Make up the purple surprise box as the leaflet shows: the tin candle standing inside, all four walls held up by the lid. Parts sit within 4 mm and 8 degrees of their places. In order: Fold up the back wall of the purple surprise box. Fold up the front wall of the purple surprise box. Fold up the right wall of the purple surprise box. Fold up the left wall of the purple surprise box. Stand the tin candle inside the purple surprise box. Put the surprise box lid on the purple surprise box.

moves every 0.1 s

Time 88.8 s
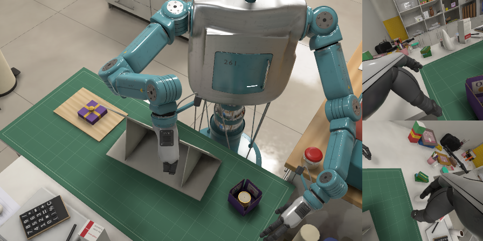C551 R497703374499599517504517402022t515521625i515572625m506544575e455685440 L577765357451587503552527581096t515512623i521394624m504394625e640723440

R445510505503498500500e472500523
R446514508503498500500
R449518511503499500500
R450521514503499500500
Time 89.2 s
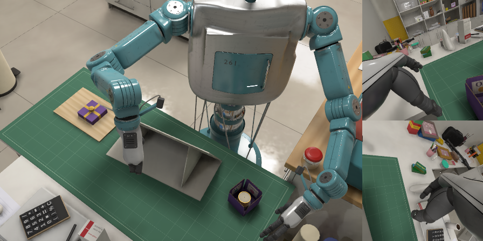C551 R474708377499598521506521402022t515521625i515572625m506544575e444686450 L577765357451587503552527581096t515512623i521394624m504394625e640723440

R453524518503498500500
R455526521503498500500
R458527524500499500500
R461529527498500500500
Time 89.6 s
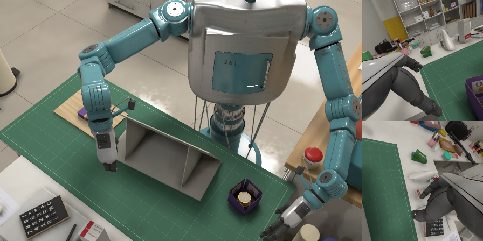C551 R457717384499597524508524403022t515521625i515572625m506544575e435689463 L577765357451587503552527581096t515512623i521394624m504394625e640723440

R463529531497499500500
R466530534497499500500
R469530536497500500500
R471530538497500500500
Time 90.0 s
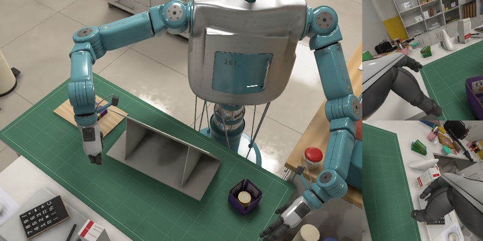C551 R440731399498598519509520402022t515521625i515572625m506544575e426687483 L577765357451587503552527581096t515512623i521394624m504394625e640723440

R473528540497499499500
R475528542497499499500
R477527544497499499500
R479525546496500500500e503461534
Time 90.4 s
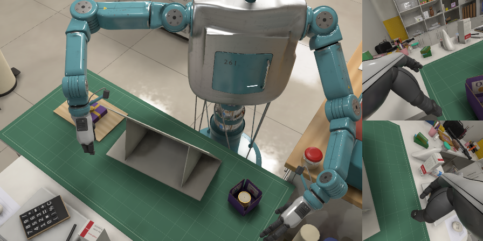C551 R429743416499599515511515402022t515521625i515572625m506544575e423672501 L577765357451587503552527581096t515512623i521394624m504394625e640723440

R481523547496500500500
R482522549497499499500
R483520550497499499500
R484518551497500499500
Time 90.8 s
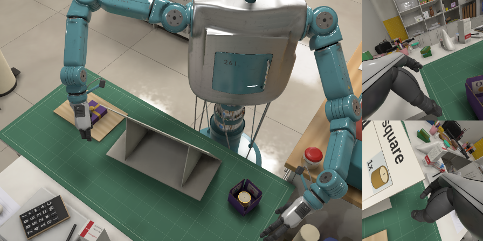C551 R421752436499600510511510401022t515521625i515572625m506544575e425661513 L577765357451587503552527581096t515512623i521394624m504394625e640723440

R485515552497499500500
R486513553497499500500
R487512554497499499500
R487511555497499499500
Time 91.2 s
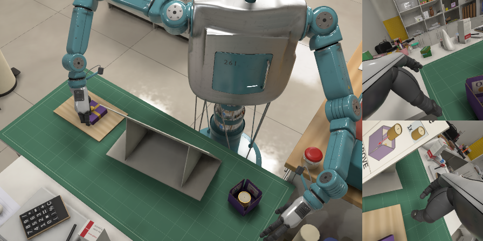C551 R414758458499600505511505401022t515521625i515572625m506544575e430662530 L577765357451587503552527581096t515512623i521394624m504394625e640723440

R487510555497499500500
R488510554497499500500
R489515547
R490520538
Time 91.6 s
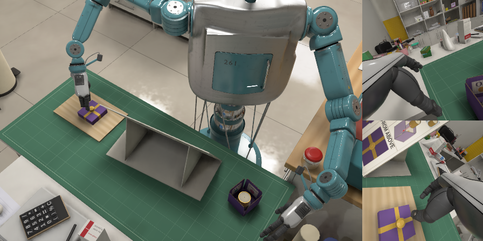C551 R409763480500600500512500401022t515521625i515572625m506544575e438671547 L577764357451587503552527581096t515512623i521394624m504394625e640723440

R493522523
R497521511500500500500
R499513503
hold
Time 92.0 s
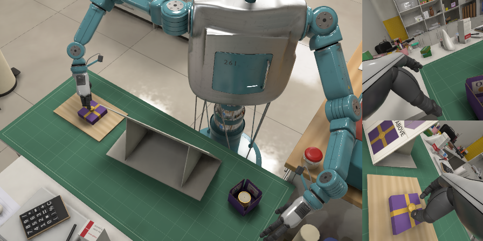C551 R407771486500600500513500401022t515521625i515572625m506544575e440678549 L577765357451587503552527581096t515512623i521394624m504394625e640723440

hold
hold
hold
hold
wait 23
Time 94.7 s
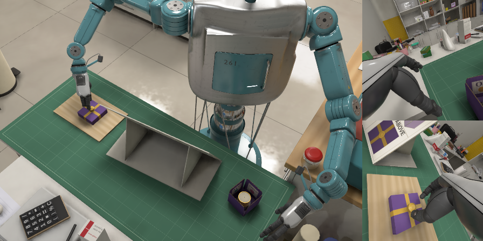C551 R407771486500600500513500401022t515521625i515572625m506544575e439678549 L577765357451587503552527581096t515512623i521394624m504394625e640723440

R500509501
R501517502t500504500i500498500
R500518501t500506500i500496500
R500514500
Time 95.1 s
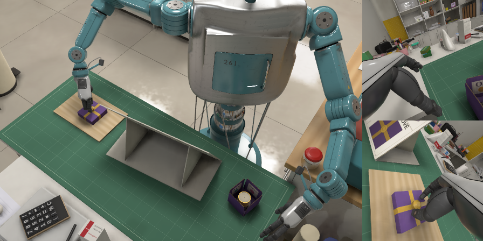C551 R407777487500600500513500401016t515525625i515570625m506544575e439682548 L577765357451587503552527581096t515512623i521394624m504394625e640723440

R500509500t500505500i500496500
R500506500t500505500i500496500
Ri500496500
Rt500504500i500496500
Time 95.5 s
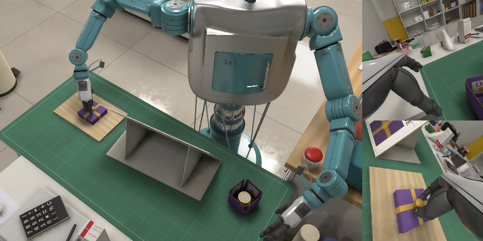C551 R407779487500600500513500401010t515530625i515566626m506544575e439684548 L577765357451587503552527581096t515512623i521394624m504394625e640723440

Rt500501500i500499500
Rt500506498i500494498m500500498
Rt500511496i501490497m500500497
R500499500t501513496i502488497m500500497
R501490498t501513496i502488497m500500497
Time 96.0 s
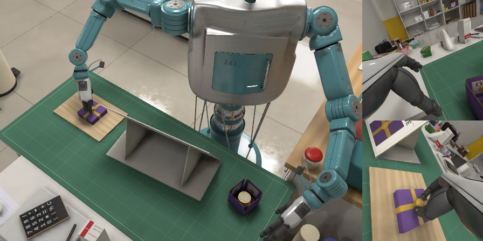C551 R407778486500600500513500401008t515531624i516565625m506544572e439684548 L577765357451587503552527581096t515512623i521394624m504394625e640723440

R501479496m500500497e498481500
R504473482m500500497
R507473466m500500497
R510481452501500500500
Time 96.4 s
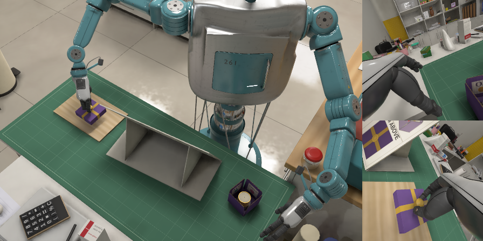C551 R409768477500600500513500401008t515531624i516565625m506544568e437675545 L577765357451587503552527581096t515512623i521394624m504394625e640722440

R511489446502499500500t501512497m500500497
R512492444502499500500
R512491445502500500500m500500497
R514488446503500500500
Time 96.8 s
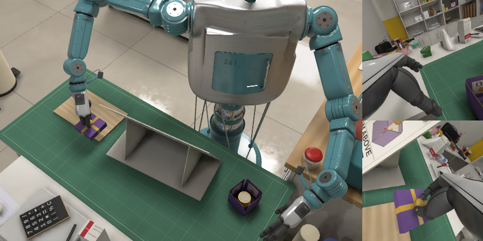C551 R415764454500600504513504401008t515531624i516565625m506544565e428668528 L577765357451587503552527581096t515512623i521394624m504394625e640722440

R515485447503499500500
R516481448503499501500m500501498
R516477450503500501500
R517474451
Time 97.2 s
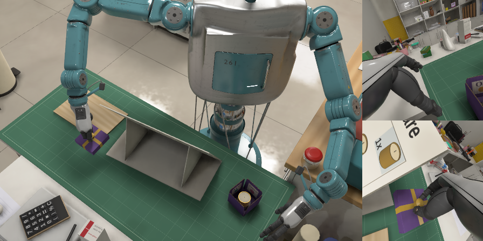C551 R422756433499600509515509401008t515531624i516565625m506545563e424666512 L577765357451587503552527581096t515512623i521394624m504394625e640722440

R518471452502500500500
R519470454503500501500
R520469456503500501500
R522468458503500501500
